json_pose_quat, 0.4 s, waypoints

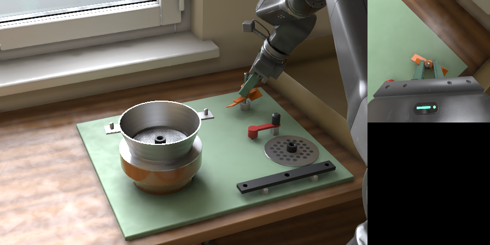R 645 -400 851, 45 21 -87, 42 -91 0, 21. Camera -139 662 1571, 58 -62 -53, -73 -68 -1
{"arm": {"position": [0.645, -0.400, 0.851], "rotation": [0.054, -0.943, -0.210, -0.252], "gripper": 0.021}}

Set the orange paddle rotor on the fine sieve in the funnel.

{"arm": {"position": [0.646, -0.399, 0.875], "rotation": [0.055, -0.943, -0.209, -0.253], "gripper": 0.000}}
